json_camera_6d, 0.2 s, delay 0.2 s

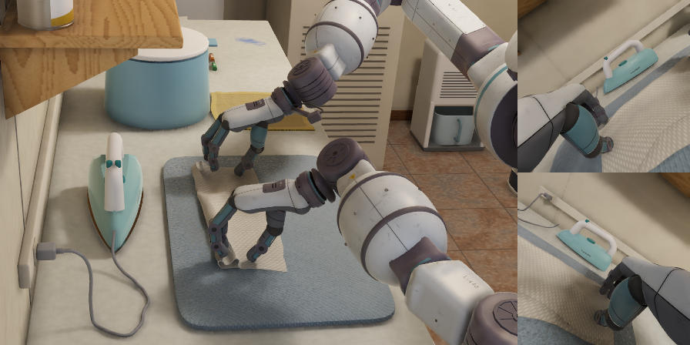R -67 -17 1785, -34 85 39, -93 -24 -28, 35, tips 21 30 153, 30 86 155, 5 86 155. L -35 135 1496, -34 84 43, 94 30 16, 34, tips 22 -31 153, 30 -85 154, 6 -85 155. Camera 851, 6 -89 -46
{"right": {"position": [-0.067, -0.017, 1.785], "rotation": [0.146, 0.461, -0.875, -0.930, -0.237, -0.280], "gripper": 0.035, "thumb": [0.021, 0.030, 0.153], "index": [0.030, 0.086, 0.155], "middle": [0.005, 0.086, 0.155]}, "left": {"position": [-0.035, 0.135, 1.496], "rotation": [0.000, -0.459, 0.889, 0.940, 0.302, 0.156], "gripper": 0.034, "thumb": [0.022, -0.031, 0.153], "index": [0.030, -0.085, 0.154], "middle": [0.006, -0.085, 0.155]}}

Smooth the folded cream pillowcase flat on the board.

{"right": {"position": [-0.056, -0.066, 1.771], "rotation": [0.147, 0.461, -0.875, -0.959, -0.150, -0.240], "gripper": 0.036, "thumb": [0.021, 0.030, 0.153], "index": [0.030, 0.085, 0.155], "middle": [0.006, 0.086, 0.155]}, "left": {"position": [-0.020, 0.092, 1.469], "rotation": [-0.054, -0.468, 0.882, 0.967, 0.195, 0.163], "gripper": 0.035, "thumb": [0.022, -0.030, 0.153], "index": [0.030, -0.085, 0.154], "middle": [0.006, -0.085, 0.155]}}
